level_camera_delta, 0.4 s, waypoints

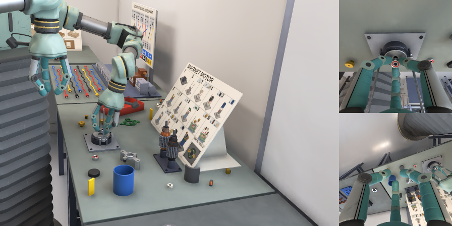R -295 296 887, 0 100 0, 50 0 87, 24, tips 0 -20 147, 17 10 147, -17 10 147. L -199 520 1158, -27 96 -10, 75 14 -65, 18, tips 0 17 146, 15 -8 146, -14 -9 147. Base. Camera 1378, 3 36 93, 100 -8 0

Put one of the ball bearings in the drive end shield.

R500500500500500500501t500500500i500501500m500501500 L500503500500499500485t500496499i495502498m505503497 B500500500
